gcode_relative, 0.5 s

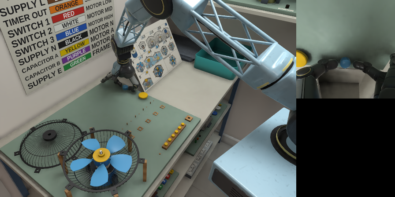R 867 51 26, 13 -9 -99, 91 40 8, 40, tips 0 -33 158, 30 125 157, 0 31 160, -30 125 157. Base. Camera -1 584 763, 61 -49 -63, -61 -79 2

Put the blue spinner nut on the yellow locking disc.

G91 G1 X0.2 Y0.1 Z-1.6 A0.0 B0.0 C0.0 S27.6
M100 (thumb) 0.0 6.9 -0.1
M100 (middle) 0.0 -5.1 0.1
